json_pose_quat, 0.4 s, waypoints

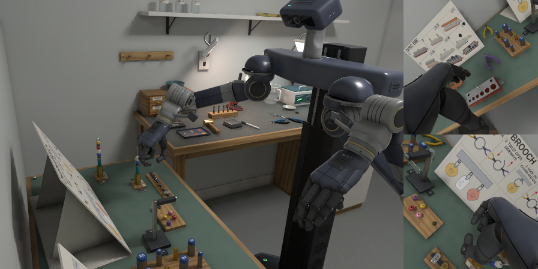R 558 -92 137, -1 -1 -100, 96 29 -1, 10, tips 18 29 106, 18 65 108, 6 43 74, -10 40 66, -22 39 60. L 383 421 232, 0 0 -100, -100 0 0, 96, tips 15 12 123, 21 -106 124, 4 -106 125, -13 -107 122, -28 -104 102. Base. Camera 897 806 617, -46 -81 -36, -88 48 5
{"right": {"position": [0.558, -0.092, 0.137], "rotation": [0.001, -0.597, -0.802, 0.004], "gripper": 0.010, "thumb": [0.018, 0.029, 0.106], "index": [0.018, 0.065, 0.108], "middle": [0.006, 0.043, 0.074], "ring": [-0.010, 0.040, 0.066], "little": [-0.022, 0.039, 0.060]}, "left": {"position": [0.383, 0.421, 0.232], "rotation": [0.001, 0.707, -0.707, 0.000], "gripper": 0.096, "thumb": [0.015, 0.012, 0.123], "index": [0.021, -0.106, 0.124], "middle": [0.004, -0.106, 0.125], "ring": [-0.013, -0.107, 0.122], "little": [-0.028, -0.104, 0.102]}, "base": [0.000, 0.000, 0.000]}

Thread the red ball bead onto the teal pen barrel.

{"right": {"position": [0.542, 0.022, 0.057], "rotation": [0.002, -0.677, -0.736, 0.003], "index": [0.017, 0.064, 0.108], "middle": [0.006, 0.044, 0.073], "ring": [-0.010, 0.041, 0.065], "little": [-0.021, 0.039, 0.060]}}
